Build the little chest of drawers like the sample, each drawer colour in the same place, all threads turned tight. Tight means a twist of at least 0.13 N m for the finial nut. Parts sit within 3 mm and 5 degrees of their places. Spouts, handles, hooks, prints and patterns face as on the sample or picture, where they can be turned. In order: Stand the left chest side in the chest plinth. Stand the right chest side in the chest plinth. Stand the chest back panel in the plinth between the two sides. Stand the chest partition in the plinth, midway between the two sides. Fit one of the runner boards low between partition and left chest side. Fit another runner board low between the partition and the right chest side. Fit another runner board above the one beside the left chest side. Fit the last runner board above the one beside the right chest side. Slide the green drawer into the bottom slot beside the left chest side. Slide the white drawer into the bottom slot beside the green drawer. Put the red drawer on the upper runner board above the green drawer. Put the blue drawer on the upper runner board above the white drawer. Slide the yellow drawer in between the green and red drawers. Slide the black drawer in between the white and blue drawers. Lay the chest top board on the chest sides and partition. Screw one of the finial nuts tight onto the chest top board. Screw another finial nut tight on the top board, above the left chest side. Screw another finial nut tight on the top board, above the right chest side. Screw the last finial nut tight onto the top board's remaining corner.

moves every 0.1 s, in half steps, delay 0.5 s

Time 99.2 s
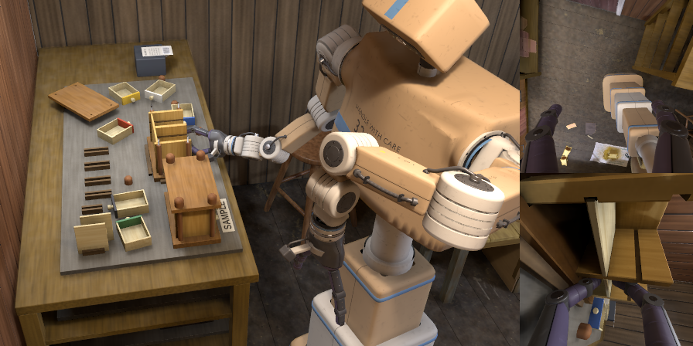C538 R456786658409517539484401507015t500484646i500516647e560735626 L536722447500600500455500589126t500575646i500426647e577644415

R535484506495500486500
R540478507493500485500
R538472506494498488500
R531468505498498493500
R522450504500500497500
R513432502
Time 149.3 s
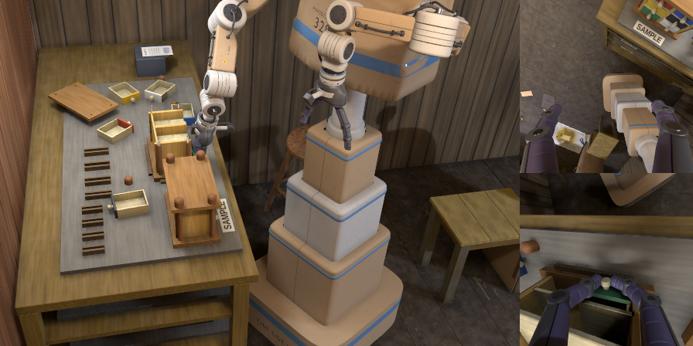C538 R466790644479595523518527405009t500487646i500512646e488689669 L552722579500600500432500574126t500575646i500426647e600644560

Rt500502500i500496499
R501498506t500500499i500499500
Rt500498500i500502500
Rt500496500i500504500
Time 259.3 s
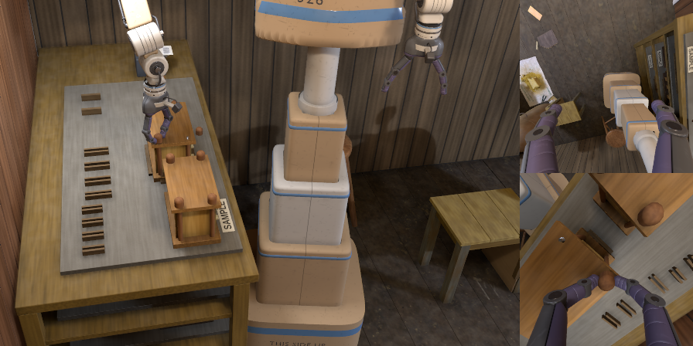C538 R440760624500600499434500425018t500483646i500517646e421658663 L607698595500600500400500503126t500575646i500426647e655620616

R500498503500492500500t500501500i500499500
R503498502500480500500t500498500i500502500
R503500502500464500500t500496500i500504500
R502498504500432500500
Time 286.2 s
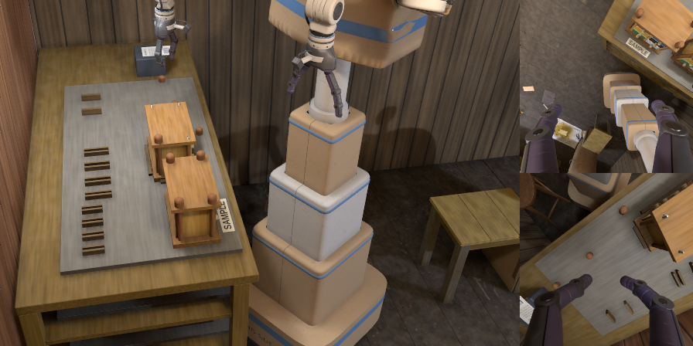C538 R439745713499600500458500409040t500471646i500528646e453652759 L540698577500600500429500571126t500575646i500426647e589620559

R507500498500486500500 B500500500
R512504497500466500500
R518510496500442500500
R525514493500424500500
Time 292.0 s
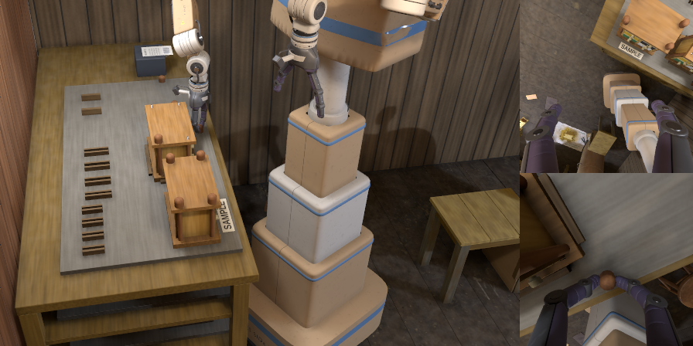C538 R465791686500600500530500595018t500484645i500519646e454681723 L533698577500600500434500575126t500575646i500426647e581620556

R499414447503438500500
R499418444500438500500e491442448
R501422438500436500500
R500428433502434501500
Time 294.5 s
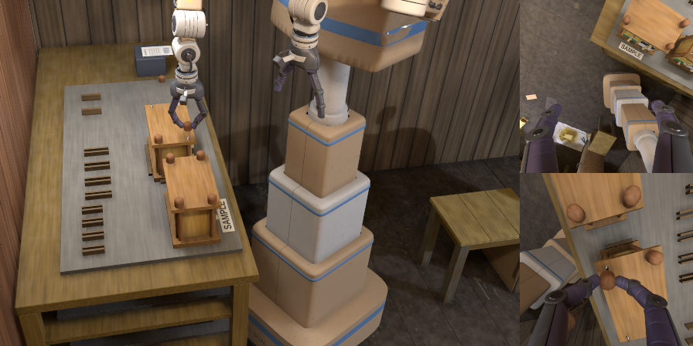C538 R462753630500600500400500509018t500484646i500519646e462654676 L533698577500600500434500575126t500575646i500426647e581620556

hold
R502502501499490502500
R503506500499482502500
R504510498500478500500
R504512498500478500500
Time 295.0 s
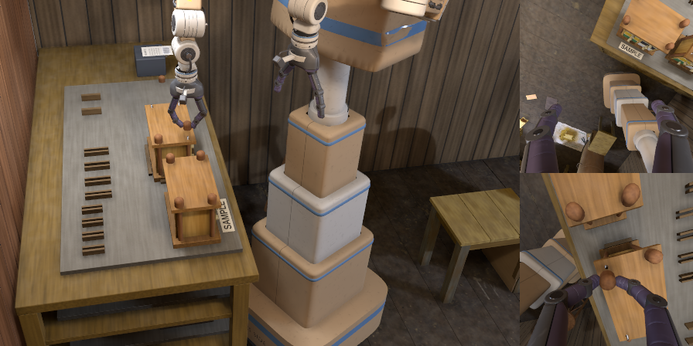C538 R461753630500600500400500509018t500484646i500519646e462654677 L533698577500600500434500575126t500575646i500426647e581620556

R503514500499482502500
R502514501499490502500
R503514502
R502512504500498500500
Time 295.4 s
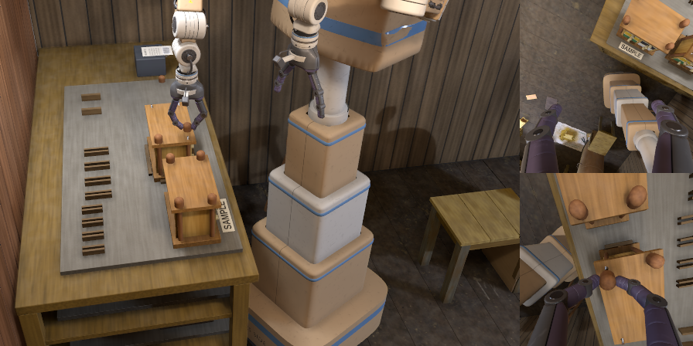C538 R461754630500600500400500500018t500484646i500519646e462654676 L533698577500600500434500575126t500575646i500426647e581620556

R500508503
R502506504500504500500
R502504504499520502500
R502500504499540502500
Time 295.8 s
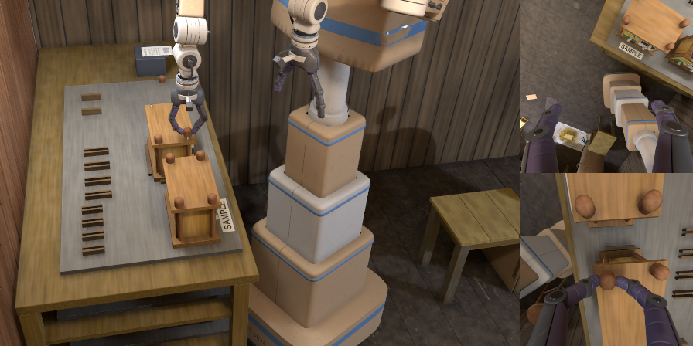C538 R462758629499600500401499489018t500484646i500519646e464656675 L533698577500600500434500575126t500575646i500426647e581620556

R502500504500572500500
R500500503498596499500
R500500503498608499500
R500498503498612499500
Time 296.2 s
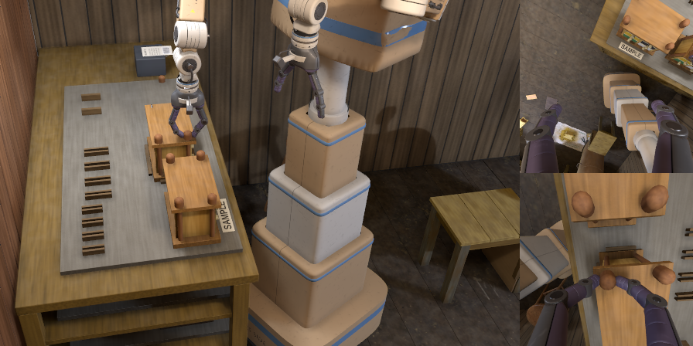C538 R462760629499600500400499492018t500484646i500519646e465658674 L533698577500600500434500575126t500575646i500426647e581620556

R500498503500610500500
R500500503500612500500
R499500504499610502500
R499498504497608500500
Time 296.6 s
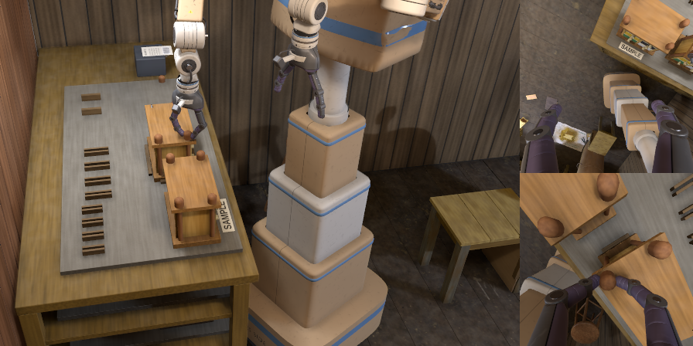C538 R461760628499600500412499548018t500484646i500519646e465661675 L533698577500600500434500575126t500575646i500426647e581620556

R499500504497612500500
R499500504498610499500
R501498506500608500500
R501498506500610500500
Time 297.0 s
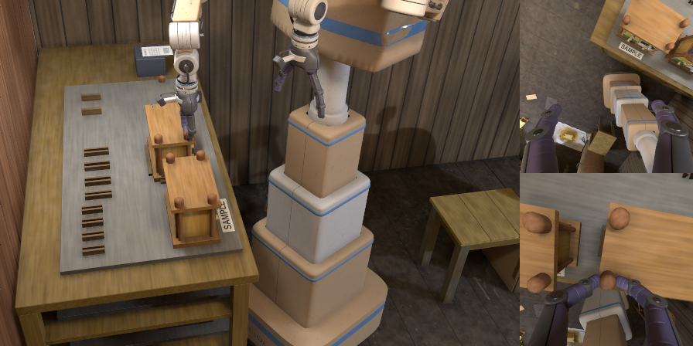C538 R461760628499600500475500597018t500484646i500519646e465665676 L533698577500600500434500575126t500575646i500426647e581620556

R501500506497612500500e502508497
R501500506497610500500
R501498506498610499500e502496494
R501498506498608499500
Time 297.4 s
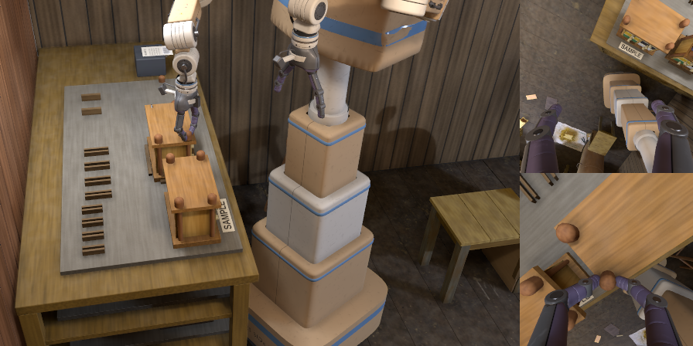C538 R461760628499600500554501584018t500484646i500519646e465669677 L533698577500600500434500575126t500575646i500426647e581620556

R501500506499610502500e502494494
R502500507500610500500
R502498507498610499500e502500494
R502498507498610499500e501496496
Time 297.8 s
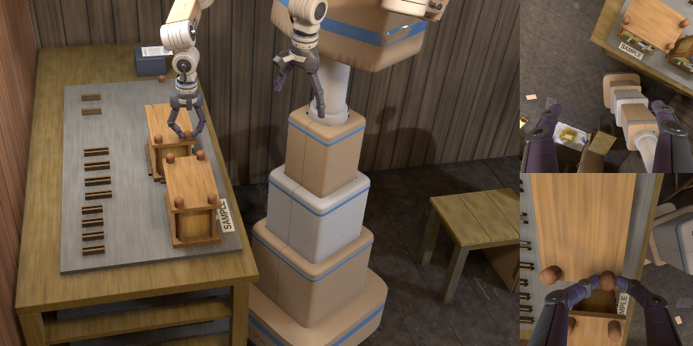C538 R461760629499600500599501517018t500484646i500519646e466672678 L533698577500600500434500575126t500575646i500426647e581620556

R504498505499610502500e504496495
R504500505499608502500e504500495
R504500505498610499500e504500495
R504498505498612499500
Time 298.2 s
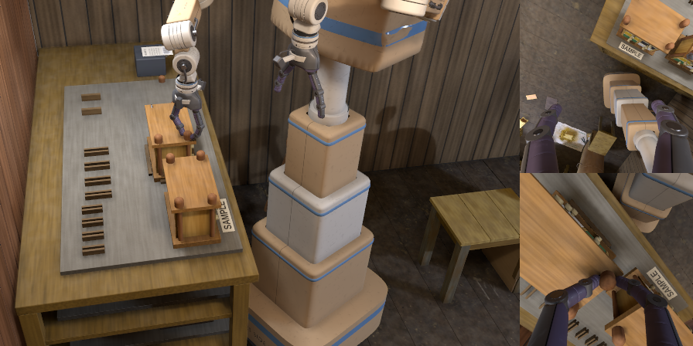C538 R461760629499600500579501439018t500484646i500519646e465671678 L533698577500600500434500575126t500575646i500426647e581620556

R502498504498610499500e505502496
R502500504497610500500e502498494
R502500504499610502500
R502498504498600499500
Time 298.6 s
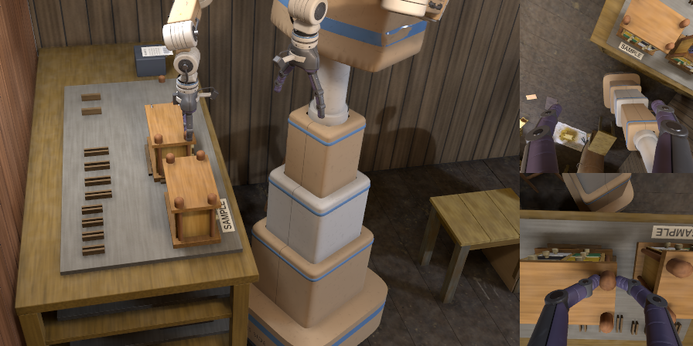C538 R461760629498600500509500400018t500484646i500519646e465671678 L533698577500600500434500575126t500575646i500426647e581620556

R502500504498564499500
R502500504500524500500
hold
hold
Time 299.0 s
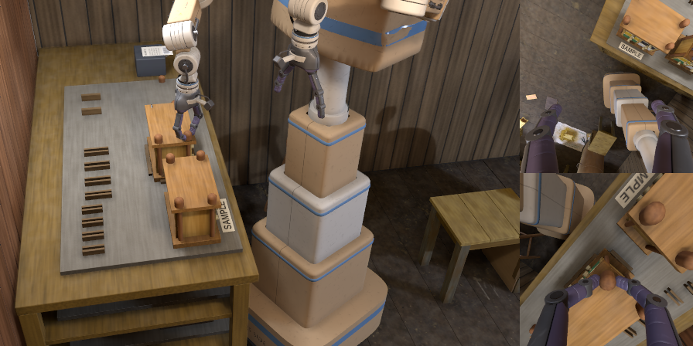C538 R461760629499600500433499426018t500484646i500519646e465671679 L533698577500600500434500575126t500575646i500426647e581620556

R502498504500496500500t500509497i500485495
R501498506500492500500t500503499i500495499
R501500506500480500500t500499500i500501500
R502500504500462500500t500497500i500503500
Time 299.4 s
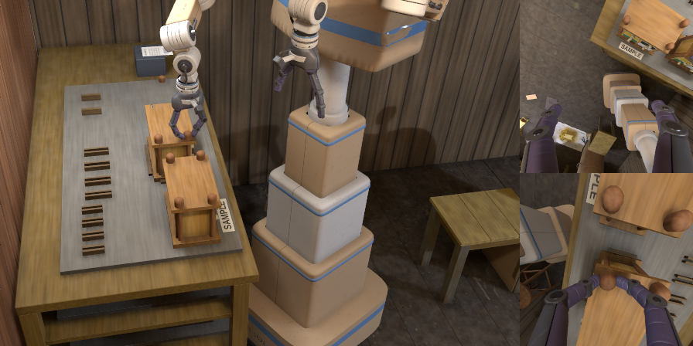C538 R461760629499600500409499458018t500484646i500519646e466673679 L533698577500600500434500575126t500575646i500426647e581620556

R502498504500432500500t500497500i500503500e499482492
R502496504500404500500
R502496504500390500500t500497500
R503496502500392500500t500497500i500499500
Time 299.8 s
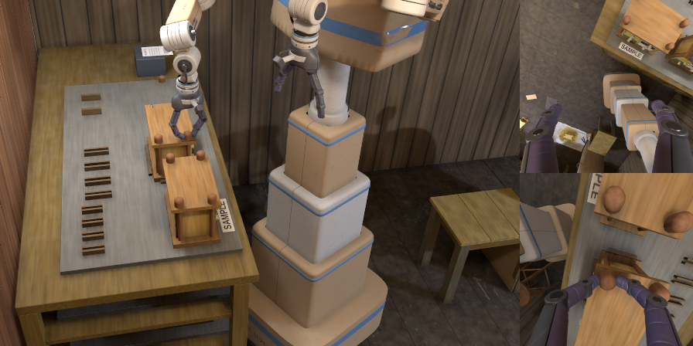C538 R461760629499600500411499454019t500484646i500519646e466673678 L533698577500600500434500575126t500575646i500426647e581620556

R502496501502390501500t500497500i500499500
R502496504502388501500i500500501
R502496504500390500500
R502496504501390498500e502476487
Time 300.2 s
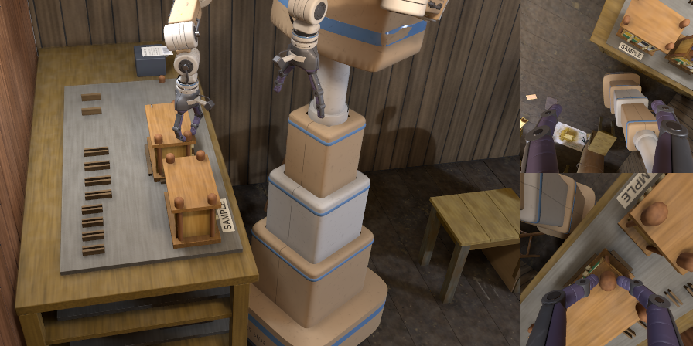C538 R461761629499600500450499413026t500480646i500523646e465670678 L533698577500600500434500575126t500575646i500426647e581620556

R500496503502390501500
R500496503502392501500i500500499
R502496504502390501500
R503496502500392500500
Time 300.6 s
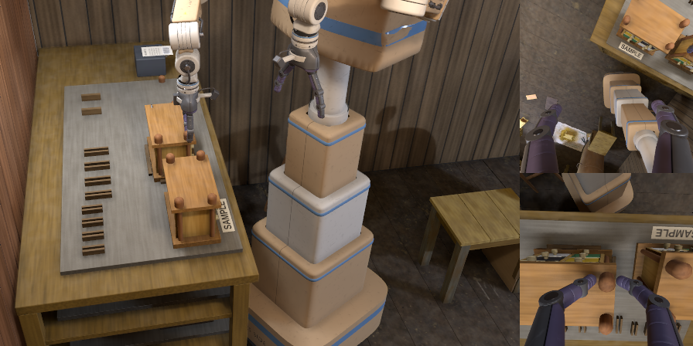C538 R462760629499600500530500405029t500477646i500522647e465666677 L533698577500600500434500575126t500575646i500426647e581620556

R502496504500390500500
R502498504502390501500
R500496503502388501500e508490489
R503496502503390500500
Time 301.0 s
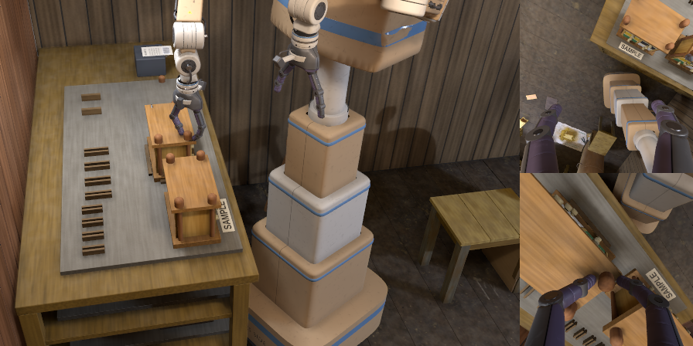C538 R461760629499600500590501457029t500477646i500522647e464661675 L533698577500600500434500575126t500575646i500426647e581620556

R502496504500390500500e502502497
R502498504500388500500e501504498
R499498504502390501500e504506495
R500496503502390501500e504504498
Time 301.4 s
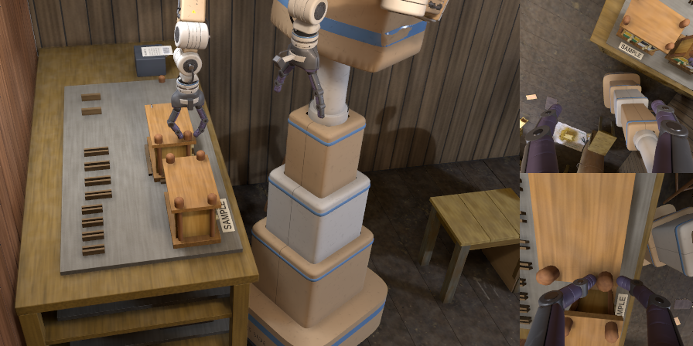C538 R462760629499600500592501538029t500477646i500523646e465657674 L533698577500600500434500575126t500575646i500426647e581620556

R502496504500392500500e501504498
R502498504500388500500e501506498
R502498504502388501500e504504498
R502496504502388501500e504502495
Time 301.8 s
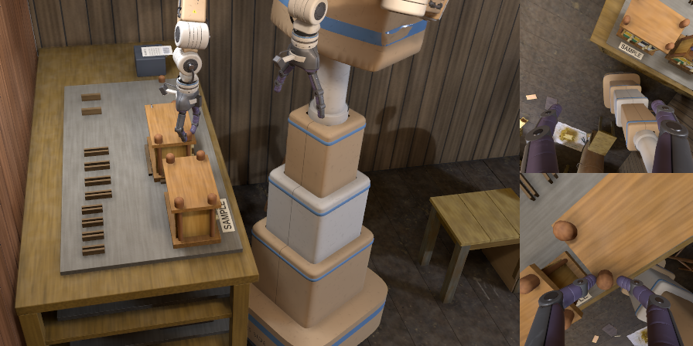C538 R462760629499600500534501594029t500477646i500523646e465656673 L533698577500600500434500575126t500575646i500426647e581619556

R502496501502390501500e506498495
R502496501501390498500
R502498504501390498500
R500496503500398500500
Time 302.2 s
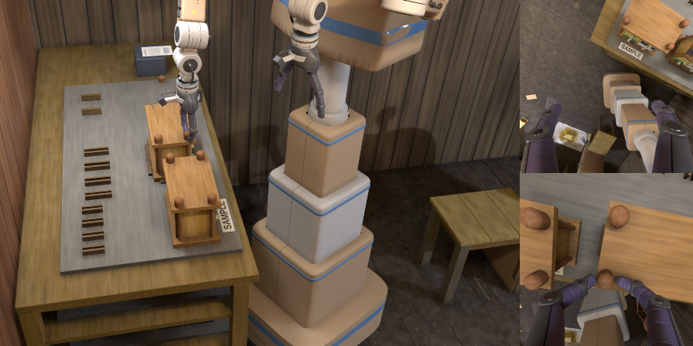C538 R461760629499600500454500589029t500477646i500523646e465656673 L533698577500600500434500575126t500575646i500426647e581619556

R502496504500434500500
hold
hold
R500498503500500500500
